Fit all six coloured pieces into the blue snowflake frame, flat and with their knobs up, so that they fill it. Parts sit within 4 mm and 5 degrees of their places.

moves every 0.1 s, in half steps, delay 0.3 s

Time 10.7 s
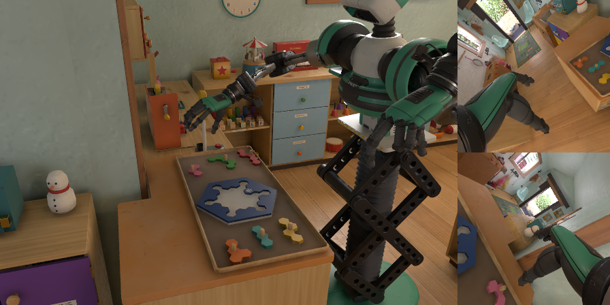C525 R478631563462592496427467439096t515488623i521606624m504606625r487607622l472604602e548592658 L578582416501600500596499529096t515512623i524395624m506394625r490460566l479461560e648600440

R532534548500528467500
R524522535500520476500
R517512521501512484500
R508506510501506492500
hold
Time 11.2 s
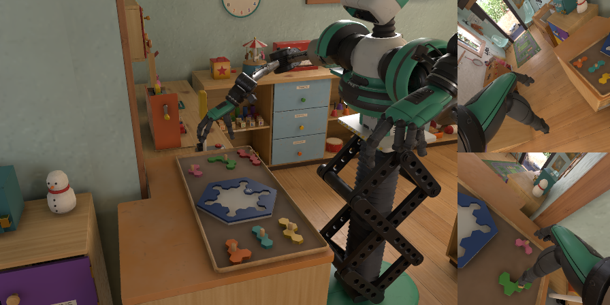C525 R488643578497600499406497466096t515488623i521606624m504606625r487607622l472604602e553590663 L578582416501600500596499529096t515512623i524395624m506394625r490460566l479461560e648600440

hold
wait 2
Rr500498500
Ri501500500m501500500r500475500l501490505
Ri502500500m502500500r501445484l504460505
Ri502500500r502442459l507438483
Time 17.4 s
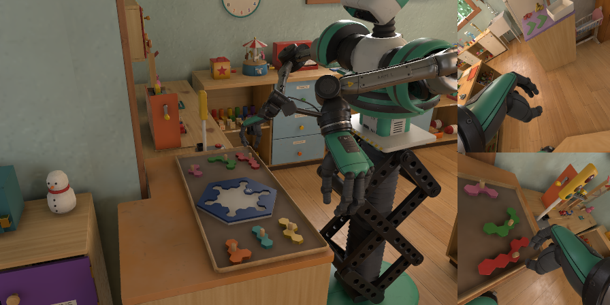C525 R519660604499600499415500552028t515525625i523568626m506568626r490540566l479539560e563591670 L554606409489599496458498591027t515475625i524432625m506432625r490460566l478461560e634542436

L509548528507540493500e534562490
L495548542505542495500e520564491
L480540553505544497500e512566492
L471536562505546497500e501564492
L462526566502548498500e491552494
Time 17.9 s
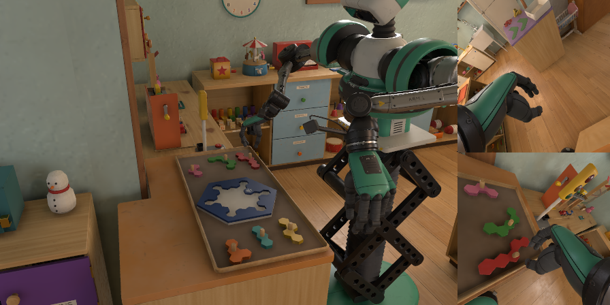C525 R518660604499600500415500552028t515525625i523568626m506568626r490540566l479539560e563591670 L561617412496600506488494599027t515475624i524432625m506432625r490460566l478461560e645556433

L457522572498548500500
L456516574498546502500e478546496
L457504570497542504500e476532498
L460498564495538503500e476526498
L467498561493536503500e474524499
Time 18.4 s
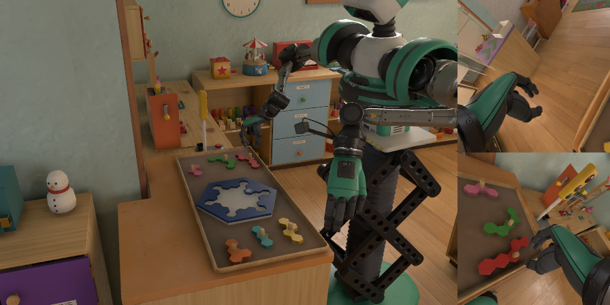C525 R519660604499600500415500552028t515525625i523568626m506568626r490540566l479539560e563591670 L553625427502600508526492596027t515475625i524432625m506432625r490460566l478461560e644569432

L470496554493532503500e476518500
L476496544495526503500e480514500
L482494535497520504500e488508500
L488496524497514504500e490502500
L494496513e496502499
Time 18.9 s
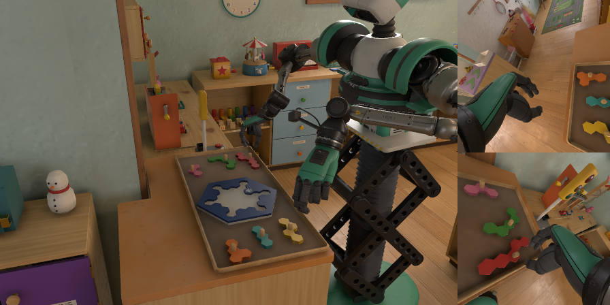C525 R519660604499600500415500552028t515525625i523568626m506568626r490540566l479539560e563591670 L542625444502600502560498580027t515475625i524432625m506432625r490460566l478461560e636578431

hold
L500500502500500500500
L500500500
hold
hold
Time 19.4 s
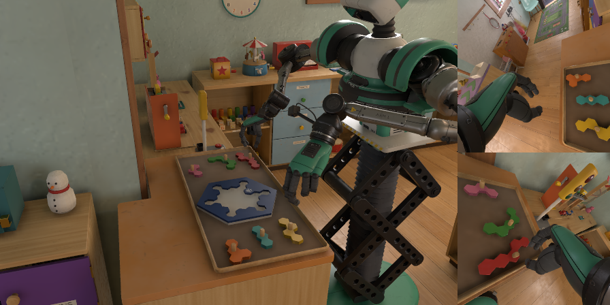C525 R518660604499600500415500552028t515525625i523568626m506568626r490540566l479539560e563591670 L540624449500600500566500575027t515475624i524432625m506432625r490460566l478461560e635578431

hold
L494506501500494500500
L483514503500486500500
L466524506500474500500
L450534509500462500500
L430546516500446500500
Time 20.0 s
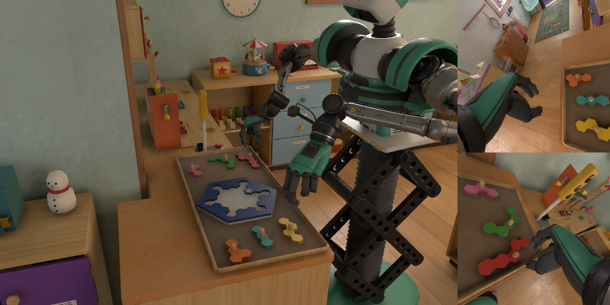C525 R519660604499600500415500552028t515525625i523568626m506568626r490540566l479539560e563591670 L539625449500600500564500577027t515475624i524432625m506432625r490460566l478461560e632581431

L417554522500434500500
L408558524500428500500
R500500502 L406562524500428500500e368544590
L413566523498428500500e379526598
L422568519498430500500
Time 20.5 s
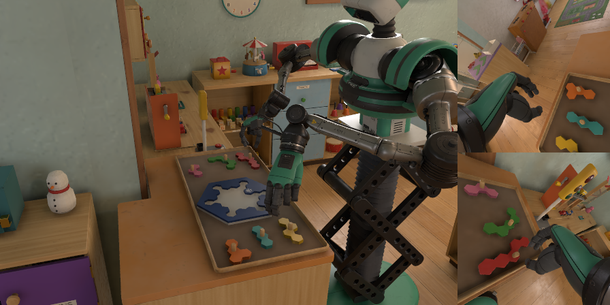C525 R519660604499600500415500552028t515525625i523568626m506568626r490540566l479539560e563591670 L522637452500600501524499597027t515475624i524432625m506432625r490460566l478461560e602600444

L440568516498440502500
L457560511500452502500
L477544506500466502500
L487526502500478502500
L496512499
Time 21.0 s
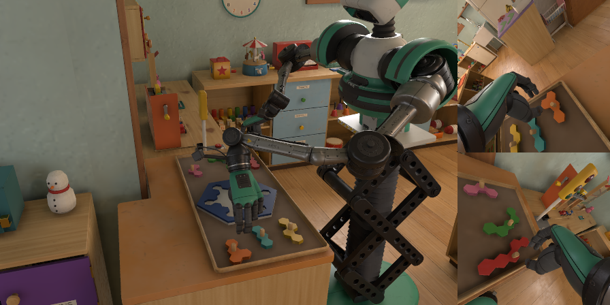C525 R518660604499600500415500552028t515525625i523568626m506568626r490540566l479539560e564590670 L503654457501600500466500594027t515475624i524432625m506432625r490460566l478461560e576604469

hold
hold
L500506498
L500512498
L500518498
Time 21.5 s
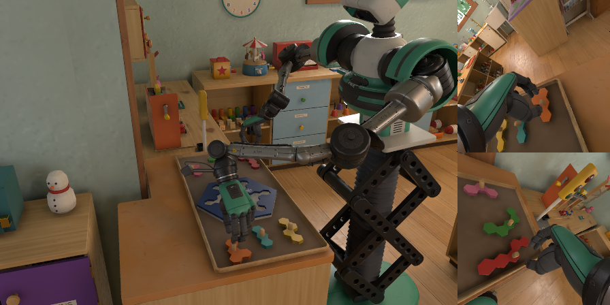C525 R518660604499600500415500552028t515525625i523568626m506568626r490540566l479539560e564590670 L500659458500600500453500588027t515475624i524432625m506432625r490460566l478461560e573603473

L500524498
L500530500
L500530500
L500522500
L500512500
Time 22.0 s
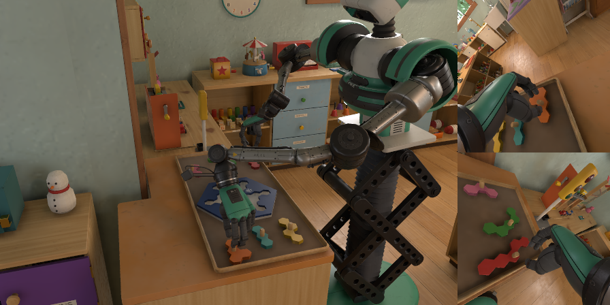C525 R518660604499600500415500552028t515525625i523568626m506568626r490540566l479539560e564590670 L500664457500600500453500588027t515475624i524432625m506432625r490460566l478461560e573604475

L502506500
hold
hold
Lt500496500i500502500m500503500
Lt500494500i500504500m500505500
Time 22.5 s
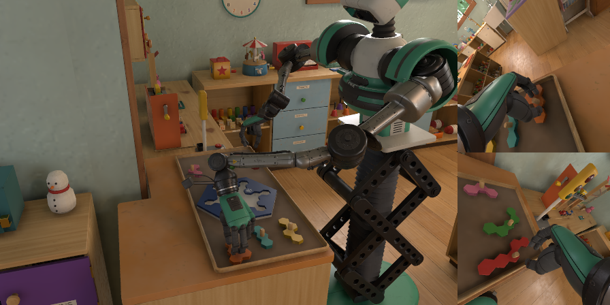C525 R518660604499600500415500552028t515525625i523568626m506568626r490540566l479539560e564590670 L501668458500600500453500588027t515475624i524432625m506432625r490460566l478461560e573605476

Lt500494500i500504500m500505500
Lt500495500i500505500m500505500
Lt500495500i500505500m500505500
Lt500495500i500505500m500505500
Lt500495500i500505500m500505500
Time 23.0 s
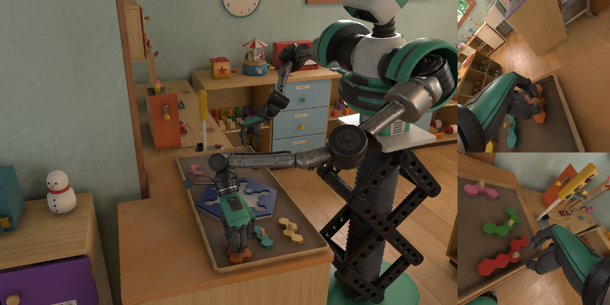C525 R518660604499600500415500552028t515525625i523568626m506568626r490540566l479539560e564590670 L501668457500600500453500588016t515468625i524437625m506438625r490460566l478461560e573605476

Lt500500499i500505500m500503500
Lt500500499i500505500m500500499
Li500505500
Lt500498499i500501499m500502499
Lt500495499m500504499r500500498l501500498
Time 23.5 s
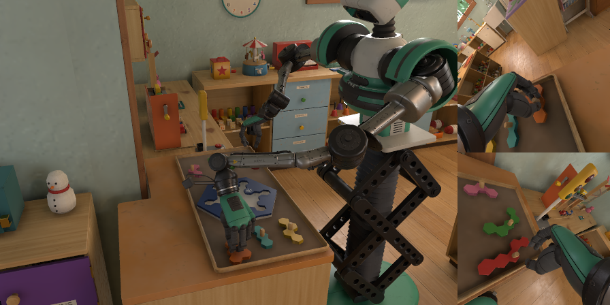C525 R518660604499600500415500552028t515525625i523568626m506568626r490540566l479539560e564590670 L501668457500600500453500588008t515466625i524444626m507442626r490460566l478461560e573605476

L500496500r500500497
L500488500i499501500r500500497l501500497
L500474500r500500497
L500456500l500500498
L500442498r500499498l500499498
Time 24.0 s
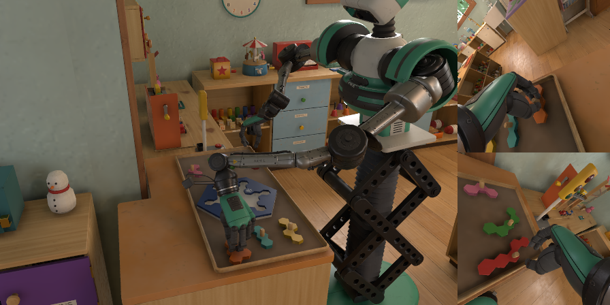C525 R518660604499600500415500552028t515525625i523568626m506568626r490540566l479539560e564590670 L501668457500600500453500588006t515465624i524445625m507442625r490460564l479461558e573605476

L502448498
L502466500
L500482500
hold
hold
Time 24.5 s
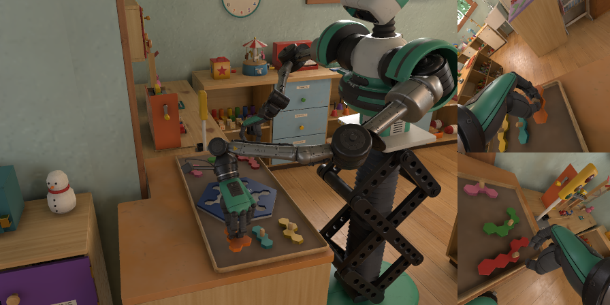C525 R519660604499600500415500552028t515525625i523568626m506568626r490540566l479539560e564590670 L501656457500600500453500588006t515465624i523445625m507443625r490459561l479460555e573603472

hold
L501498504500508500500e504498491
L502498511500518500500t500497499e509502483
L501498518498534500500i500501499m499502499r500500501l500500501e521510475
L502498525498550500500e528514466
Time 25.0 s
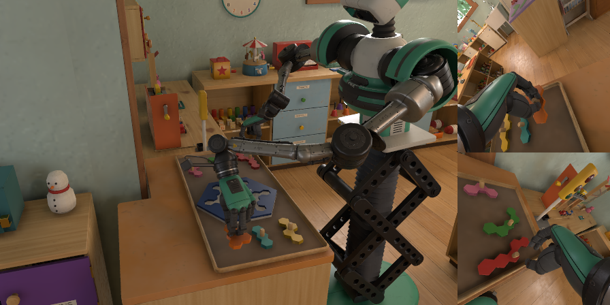C525 R518660604499600500415500552028t515525625i523568626m506568626r490540566l479539560e564590670 L500655458500600500455500589006t515465624i523445625m507443625r490459561l479460555e574603471

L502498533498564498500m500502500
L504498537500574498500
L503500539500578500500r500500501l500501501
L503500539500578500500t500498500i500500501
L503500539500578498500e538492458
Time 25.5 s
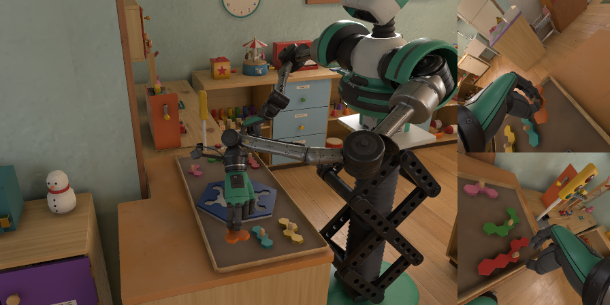C525 R518660604499600500415500552028t515525625i523568626m506568626r490540566l479539560e564590671 L500655465501600499502501600006t515465624i524445625m506442626r490459562l479460556e581605463

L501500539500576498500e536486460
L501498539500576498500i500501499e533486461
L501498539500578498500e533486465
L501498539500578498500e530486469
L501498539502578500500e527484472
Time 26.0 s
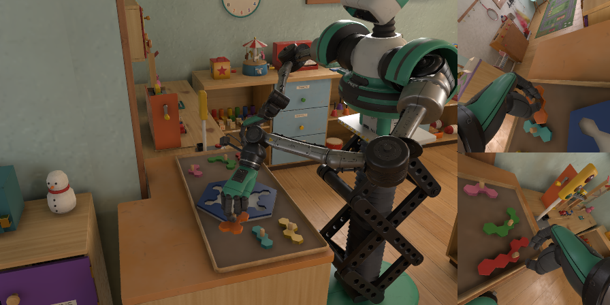C525 R518660604499600500415500552028t515525625i523568626m506568626r490540566l479539560e564590670 L501655475502600498567500574007t515465625i524445626m507442626r490459563l478461557e591604452

L501498539502576498500e522484478
L502496537502576498500e513482482
L500498536502578498500e506482487
L500498536502578498500e499484492
L500498536502576498500
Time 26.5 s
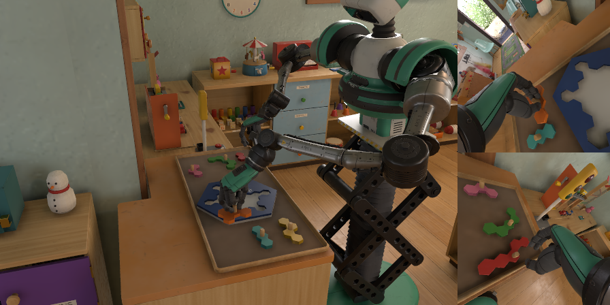C525 R518660604499600500415500552028t515525625i523568626m506568626r490540566l479539560e564590671 L501655485503600497599498512007t515465625i524445625m507442626r490459563l478461557e597600446

L500498536503576496500
L497498538503576496500
L497496538503578496500
L497498538503578496500
L500498536503578496500
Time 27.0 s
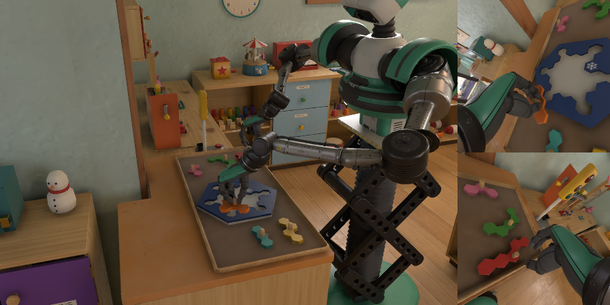C525 R519660604499600500415500552028t515525625i523568626m506568626r490540566l479539560e564590670 L501655494503600496587495451007t515465625i524445625m507442626r490459563l478461557e595597445

L500498536503576496500
L500500535503572496500
L499508530500558498500
L498516522500544498500
L500526512500526498500
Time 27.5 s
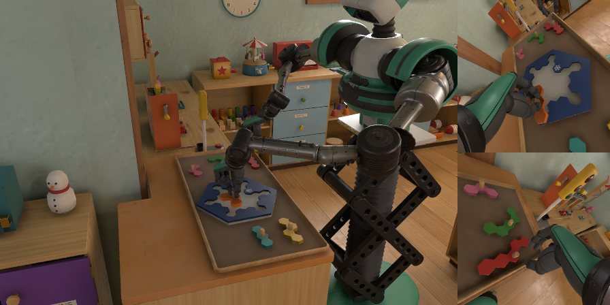C525 R518660604499600500415500552028t515525625i523568626m506568626r490540566l479539560e564590670 L501655505505600496528494404007t515465625i524445625m507442626r490459563l478461557e581598457

L501530504500512500500
L502522500
hold
hold
hold
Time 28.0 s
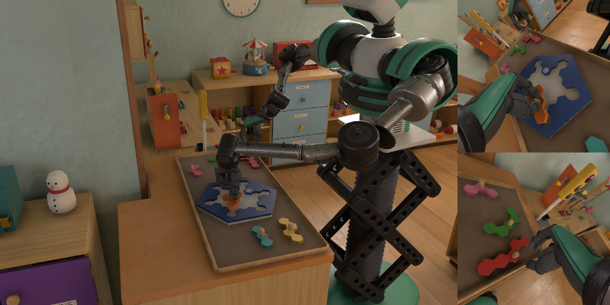C525 R518660604499600500415500552028t515525625i523568626m506568626r490540566l479539560e564590670 L501661508504600495506495400007t515465625i524445625m507442626r490459563l478461557e576599465

hold
R499494494500498500500 L499508494503500505500
R499490486500496500500 L498516487506500509500
R495490473500492500500 L500516490
R494494466500490500500 L500510498
R495508471500490500500 L500506502
R497522481500492500500 L502504502
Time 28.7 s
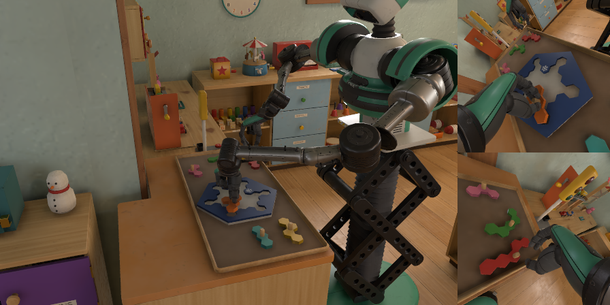C525 R518659602499600499414500550028t515525625i523568626m506568626r490540566l479539560e562592669 L501663507500600498506497400007t515465625i524445625m507442626r490459563l478461557e578601464

R497534491 L502502500
R498538498500500500500e495512491 L498500498
R502534500
R500522500 L498500502m500503498
L499502504
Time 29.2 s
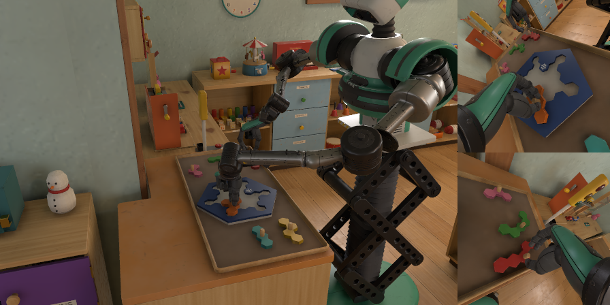C525 R517664596500600500411500545028t515525625i523568626m506568626r490540566l479539560e561597666 L501665507500600498506498400007t515465625i524445625m507442626r490459563l478461557e578602464

R500502500 L502502502
L502506500e498496498
L500510498
hold
L502502498
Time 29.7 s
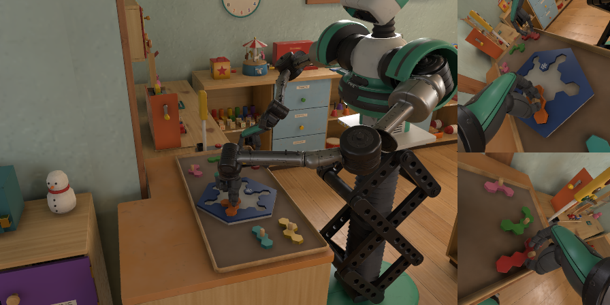C525 R517668596500600500411500545028t515525625i523568626m506568626r490540566l479539560e561598665 L501665507500600498506498400007t515466625i524445625m507443625r490459563l478461557e577601464

hold
hold
Rt500504500i500496500m500496500 Lm500501499
Rt500507500i500493500m500494500 Lt500499500m500501500
Rm500494500 Lt500501500i500499500m500499500
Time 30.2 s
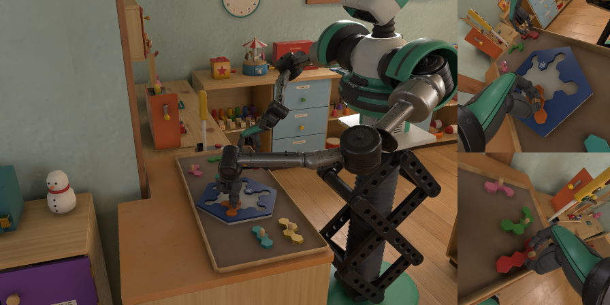C525 R517668596500600500411500545028t515525625i523568626m506568626r490540566l479539560e561598665 L501666507500600498506498400007t516466625i524445625m507443625r490459563l478461557e577601464

Rt500506500i500493500m500494500 Lt500502500i500498500m500499500
Rt500506500i500493500m500494500 Lt500502500i500497500m500498500
Rt500505499i500493499m500494499 Lt500503500i500497500m500497500
Ri500493499m500494499 Lt500505500i500493500m500494500
Rt500504499i500498499m500497499r500500499l500500499 Lt500507500i500490501m500492500r500500502l500500502
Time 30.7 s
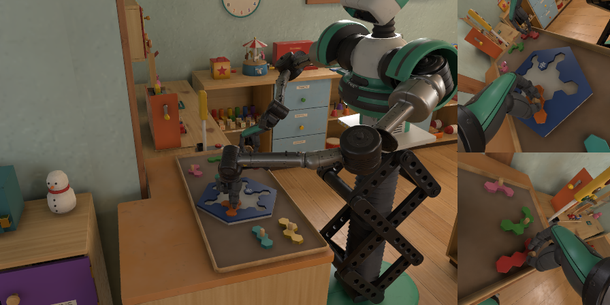C525 R517668596500600500411500545010t515534625i523558626m506559626r490540566l479539560e561598665 L501666507500600498506498400010t515468625i524443625m507441626r490459563l478461557e577601464

Rt500506498i500499499r500500497l500500498 Lt500505500
Rl501500497
Rr500500497 Lr500501501l501500501
Rt500504499m499497498r500500497l500501498 Lr500501501
hold
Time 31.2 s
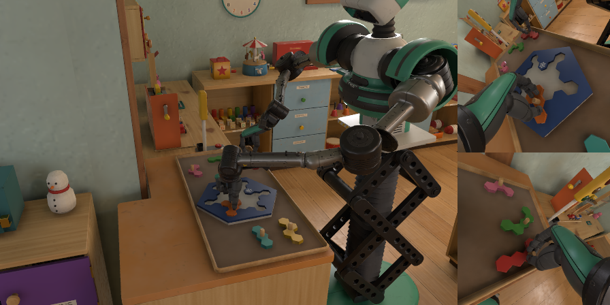C525 R517668596500600500411500545005t516536624i524553625m507558626r490540564l479539558e561598665 L501666507500600498506498400027t515474625i524433626m507433626r490459565l478461559e577601464

Lr500500501
R500498500 L500498500
R500488500 L500492500
R502474500 L500482500
R502456500 L500468500
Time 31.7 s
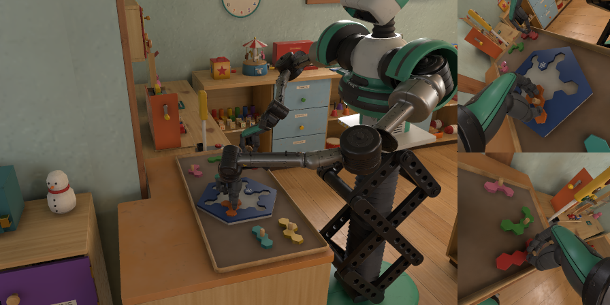C525 R517668596500600500411500545005t516536624i524553625m506558626r490540561l478540556e561598665 L501666507500600498506498400027t515475625i524433626m507432626r490460566l479461559e577601464

R502442500 L502460500
R500448500 L500466500
R500464500 L500476500
R500482500 L500488500
hold
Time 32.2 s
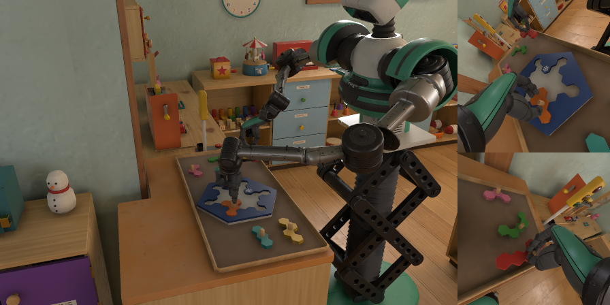C525 R517657596500600499411500545005t516536624i524553625m506558626r490540561l478540556e560594667 L501659507500600498506498400027t515475625i524433626m507432626r490460566l479461559e578599462

Rt498504499r500501499l501500499 L500498500
hold
hold
hold
R496500489500492500500t499503499 L508500489500496500500
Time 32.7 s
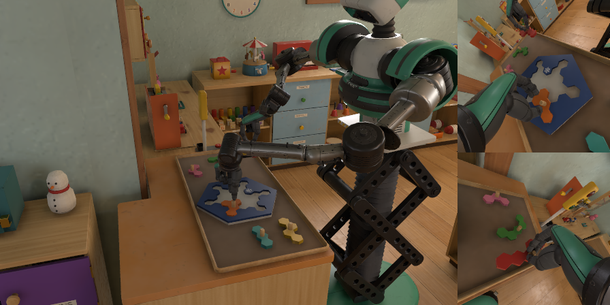C525 R517655596500600500411500545005t515536624i524553625m506559626r490541561l479540555e560593667 L501657507500600498506498400027t515475625i524433626m507432626r490460566l479461559e578599462

R490500474500482500500t499502499r500500501 L515500474502492500500
R480498450502466500500i500501500l500500501 L530502446502482500500
R472498428502452500500 L542502424502474500500
R465496411500440500500m500498499 L554502404502468500500e586492426
R461496400500430500500r500500501 L559502397502464500500e594484427
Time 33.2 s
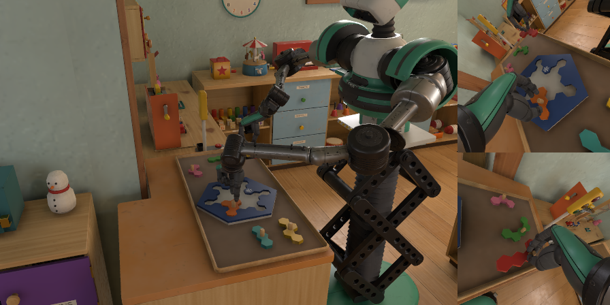C525 R515655591500600500406500533005t515535624i524553624m506558626r490541561l479540555e558595665 L504657501500600498513498401027t515475625i524433626m507432626r490460566l479461559e583599456

R460496393500426500500l500500501e461512458 L556502402502466498500e590482441
R460498391500426500500e457510454 L550504415502470498500e577484457
R458496393498426502500t500502500e458506448 L533510439502478500500
R456498393498426502500 L521518463500488500500
R458498393498426500500 L509514483500494498500
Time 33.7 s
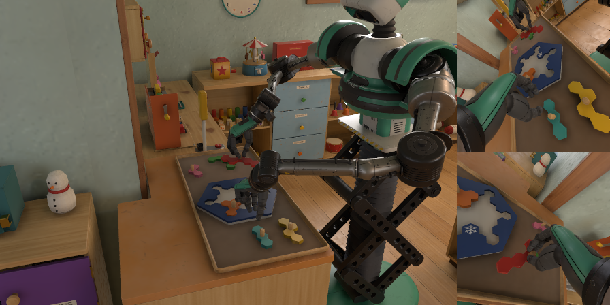C525 R506655565501600502404501472006t515535624i524554625m506559626r490541562l478540557e549600654 L518658477500600500542500409028t515475625i524433626m507432626r490460566l479461559e606596440

R458496393498428500500r500500501
R459494397498430500500 L500500498500500500500
R464496406498436500500 L500498500
R472502428496452499500
R482510450496468499500
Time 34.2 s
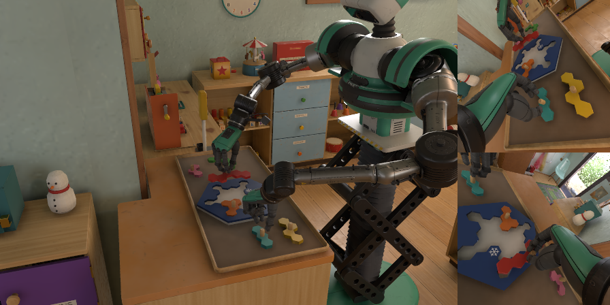C525 R495655537501600503442503419006t515535625i524554625m506559625r490541563l478540557e537600635 L521661472500600500547500412028t515475625i524433626m507432626r490460566l479461559e610596438

R490520476498482500500
R495524491
R500524500
R500516500
R500508500500500502500
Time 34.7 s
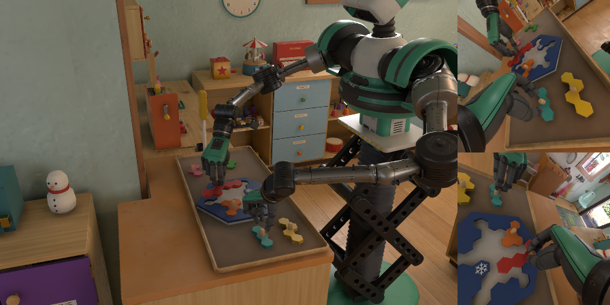C525 R491659525501600502466502406006t515535625i524554625m506559625r490541563l478540557e534601622 L521661472500600500547500412028t515475625i524433626m507432626r490460566l479461559e610595438

hold
hold
hold
R502498502498502498500
R501500504495504495500
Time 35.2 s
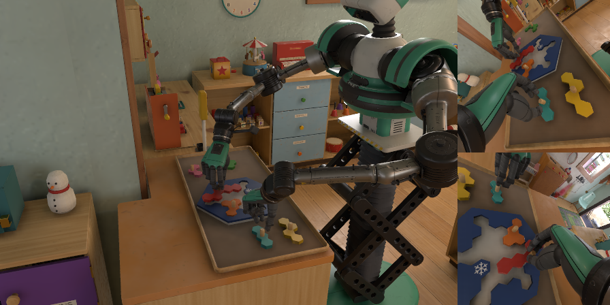C525 R491661525500600502466502406006t515535625i524554625m506559625r490541563l478540557e534602622 L521660472500600500547500412028t515475625i524433626m507432626r490460566l479461559e610595438

R501502506492506490500
R503504507488508488500
R503504507486510485500e505504515
R503504509488510486500
R501502506492508490500
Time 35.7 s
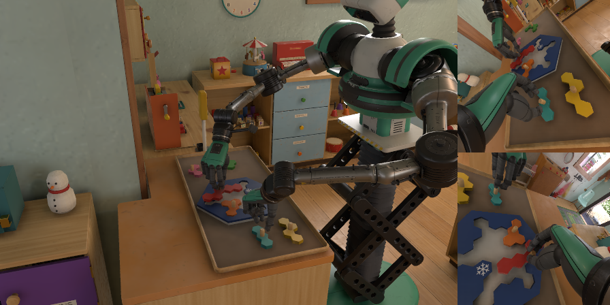C525 R491661526506600496462499408006t515535625i524554625m506559625r490541563l478540557e535603624 L521660472500600500547500412028t515475625i524433626m507432626r490460566l479461559e610595438

R504502503493504493500
hold
hold
hold
R499504504493502495500 L500504502
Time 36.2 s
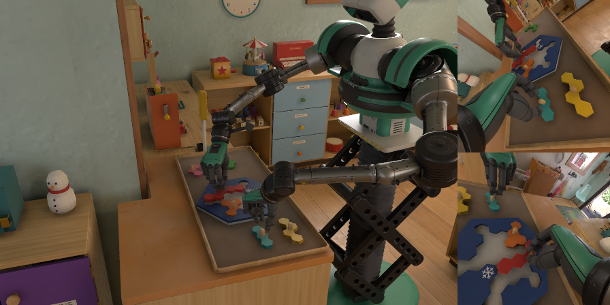C525 R492662527515598488457496410006t515535625i524554625m506559625r490541563l478540557e536604626 L521660472500600500547500412028t515475625i524433626m507432626r490460566l479461559e610596438

R497508504488502490500 L500508502
R497508504492500490500 L501516504
R500504500 L501522504
R502504500498500500500 L502526502
R502504500 L500524500
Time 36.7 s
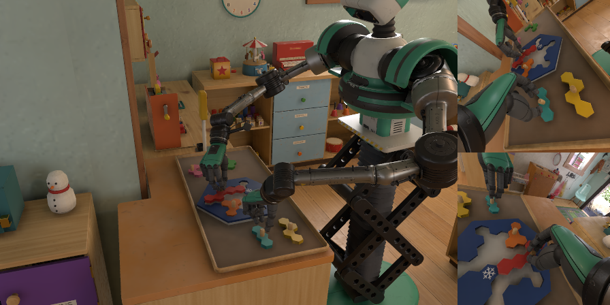C525 R492664527520597483456493411006t515535625i524554625m506559625r490541563l478540557e537606627 L521662472500600500547500412028t515475625i524433626m507432626r490460566l479461559e610596439

R502504500 L500518500
R502504500 L500512500
R500504498
hold
R498502500
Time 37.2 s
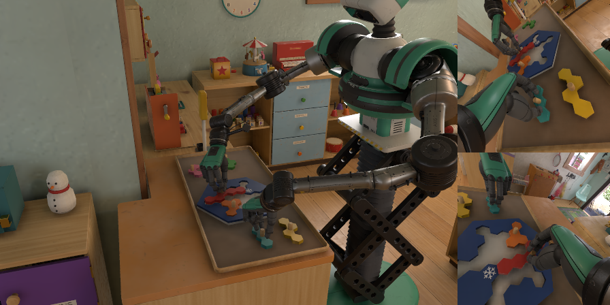C525 R492665527520596482456493411006t515535625i524554625m506559625r490541563l478540557e538607627 L521668472500600500547500412028t515475625i524433626m507432626r490460566l479461559e609599440

R498500502
R500500502
R502502502
R502506500
R502510498
